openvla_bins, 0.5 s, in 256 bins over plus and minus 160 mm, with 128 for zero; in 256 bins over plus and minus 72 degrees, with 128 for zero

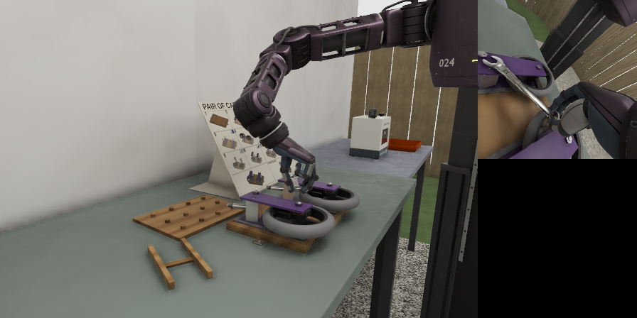R 129 62 722, 2 98 21, 100 -3 1, 13, tips 13 26 104, 20 51 105, 6 51 105, -9 36 47, -18 35 42. Base. Camera 307, 1 -98 -21

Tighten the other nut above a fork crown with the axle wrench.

128 128 133 128 127 128 2 128 128 128 128 128 128 128 128 128 128 128 128 128 128 128 128 128 128
